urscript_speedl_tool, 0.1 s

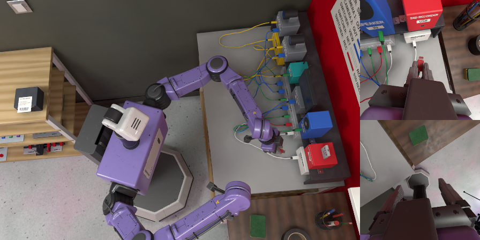R 112 1220 129, 0 100 0, -31 0 -95, 94. L 335 1349 369, 49 86 -16, -29 -1 -96, 16. Base. Camera 1528, -6 93 36, 100 7 0

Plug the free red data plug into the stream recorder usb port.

speedl(in_tool([0.000, 0.000, 0.000, 0.00, 0.00, 0.00]), a=5) # right
rq_move(0) # right
speedl(in_tool([0.128, 0.053, 0.137, 0.42, 0.03, -0.66]), a=5) # left
rq_move(254) # left
set_base([0.000, 0.000, 0.00])
